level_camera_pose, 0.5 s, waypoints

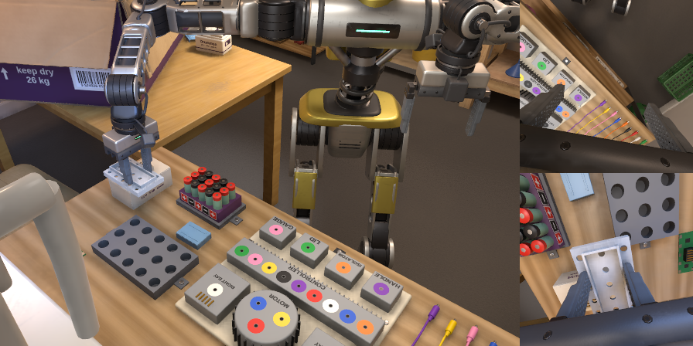R -270 662 845, -1 100 0, -63 -1 -78, 45. L 334 475 750, 0 100 0, 100 0 -7, 110. Base. Camera 797, 0 62 79, 100 -1 0
R432665461499600500437499422045 L584619438500600500600500493110 B500500500

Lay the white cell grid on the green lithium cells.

R464666466500600500437500422040
